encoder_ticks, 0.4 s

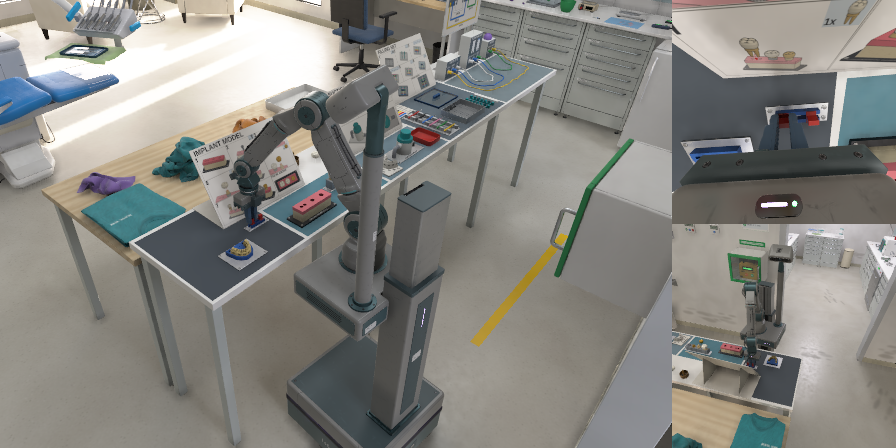R joints -13 25 8 116 -5 39 18, 479 148 37, 0 0 -100, 9 -100 -1, 14. Torso joints 502. Base. Camera -815 1036 1179, 56 -57 -60, -70 -71 3
1901,2336,2135,3370,1995,2490,2256,14,502,0,0,2048

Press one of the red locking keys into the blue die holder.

1882,2269,2148,3342,2008,2585,2277,0,502,0,0,2048
